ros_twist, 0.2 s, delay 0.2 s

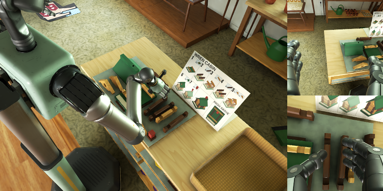R 553 -262 159, 45 -18 -87, -5 -98 18, 29, tips 0 -25 145, 23 22 147, 0 22 147, -23 22 147. L 389 429 502, 79 -36 -50, -42 -91 0, 126, tips 0 76 145, 23 -74 147, 0 -74 147, -23 -74 147. Base. Camera -156 -684 1181, 48 38 -79, 64 -77 2

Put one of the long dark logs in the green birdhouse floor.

right_twist: {linear: {x: -0.002, y: 0.002, z: 0.000}, angular: {x: 0.02, y: 0.03, z: 0.01}}
right_gripper: {position: 0.029}
right_thumb: {thumb_x: 0.000, thumb_y: 0.000, thumb_z: 0.000}
right_index: {index_x: 0.000, index_y: 0.000, index_z: 0.000}
right_middle: {middle_x: 0.000, middle_y: 0.000, middle_z: 0.000}
right_ring: {ring_x: 0.000, ring_y: 0.000, ring_z: 0.000}
left_twist: {linear: {x: 0.000, y: 0.000, z: 0.000}, angular: {x: 0.00, y: 0.00, z: 0.00}}
left_gripper: {position: 0.126}
left_thumb: {thumb_x: 0.000, thumb_y: 0.000, thumb_z: 0.000}
left_index: {index_x: 0.000, index_y: 0.000, index_z: 0.000}
left_middle: {middle_x: 0.000, middle_y: 0.000, middle_z: 0.000}
left_ring: {ring_x: 0.000, ring_y: 0.000, ring_z: 0.000}
cmd_vel: {linear: {x: 0.000, y: 0.000}, angular: {z: 0.00}}
